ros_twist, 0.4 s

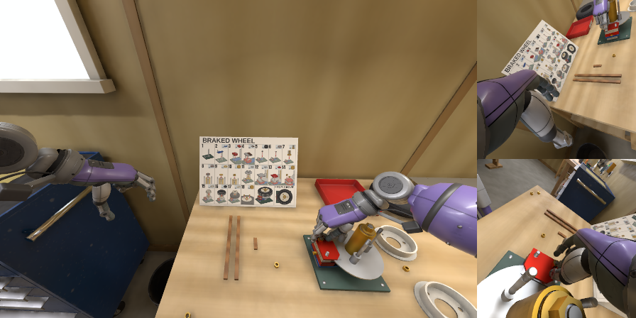R 441 -263 913, 0 -1 -100, 6 100 -1, 11, tips 16 45 123, 23 91 126, 7 50 125, -10 41 64. L 422 270 1068, 0 0 -100, -70 71 0, 75, tips 15 -2 125, 24 -92 126, 7 -92 126, -10 -40 66. Base. Head 1 33. Camera 159 1 1374, 84 2 -54, 2 -100 0

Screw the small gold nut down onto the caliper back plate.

right_twist: {linear: {x: -0.003, y: -0.001, z: 0.001}, angular: {x: 0.00, y: -0.01, z: -1.63}}
right_gripper: {position: 0.000}
right_thumb: {thumb_x: -0.001, thumb_y: -0.012, thumb_z: 0.005}
right_index: {index_x: 0.000, index_y: 0.002, index_z: -0.001}
right_middle: {middle_x: 0.001, middle_y: 0.008, middle_z: 0.004}
right_ring: {ring_x: 0.000, ring_y: 0.000, ring_z: -0.002}
left_twist: {linear: {x: 0.000, y: 0.000, z: 0.000}, angular: {x: 0.00, y: 0.00, z: 0.00}}
left_gripper: {position: 0.074}
left_thumb: {thumb_x: 0.000, thumb_y: 0.000, thumb_z: 0.000}
left_index: {index_x: 0.000, index_y: 0.000, index_z: 0.000}
left_middle: {middle_x: 0.000, middle_y: 0.000, middle_z: 0.000}
left_ring: {ring_x: 0.000, ring_y: 0.000, ring_z: 0.000}
cmd_vel: {linear: {x: 0.000, y: 0.001}, angular: {z: 0.002}}
head: {pan: 0.00, tilt: 0.00}
